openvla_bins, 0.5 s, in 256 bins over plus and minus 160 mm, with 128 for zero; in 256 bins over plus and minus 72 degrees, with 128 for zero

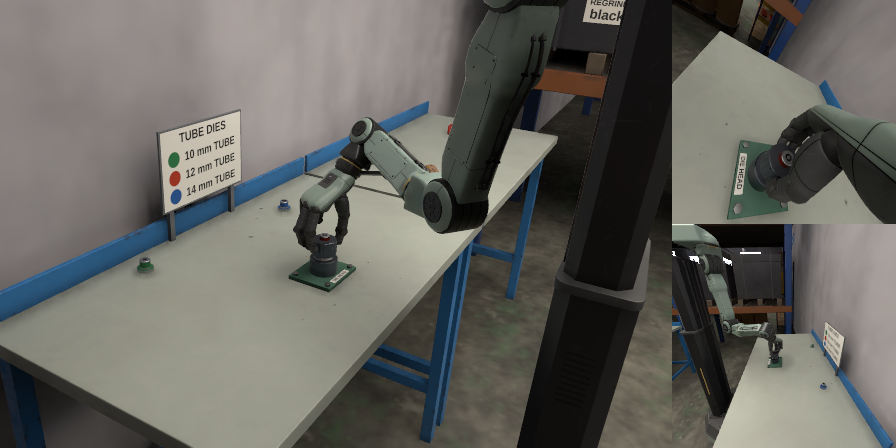R -28 40 1370, -5 91 40, -83 19 -53, 54, tips 19 17 149, 31 91 150, 8 90 151, -13 48 80. Camera 684, 6 -91 -41

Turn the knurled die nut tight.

128 128 128 127 162 143 79 129 144 126 127 123 127 128 122 126 128 128 124
